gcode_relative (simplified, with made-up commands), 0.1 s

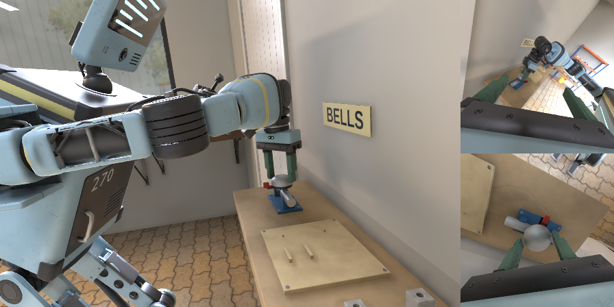R 569 16 79, 0 0 -100, -76 65 0, 59. L 402 256 267, 51 -84 -19, -76 -55 35, 110. Base. Camera 558 -683 315, -16 96 -23, 98 13 -13

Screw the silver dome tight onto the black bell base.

T1 G91 G1 X0.0 Y0.0 Z0.0 A0.0 B0.0 C0.1 S47.6
